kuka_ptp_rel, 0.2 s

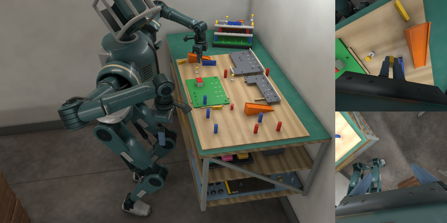R joints 26 109 -5 125 -63 98 -149, 287 -385 257, 0 0 -100, 0 -100 0, 110. L joints 89 98 -99 124 -96 82 11, 299 426 63, 0 1 -100, 26 96 1, 11. Torso joints 344. Base. Camera 506 -1180 1071, -19 73 -66, 97 22 -4

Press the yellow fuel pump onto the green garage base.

R: PTP_REL {A1 0.12, A2 0.03, A3 -0.06, A4 0.05, A5 0.04, A6 0.01, A7 0.02}
L: PTP_REL {A1 0.74, A2 -6.06, A3 3.13, A4 3.28, A5 2.14, A6 3.45, A7 2.97}
L: GRIP(0.0)
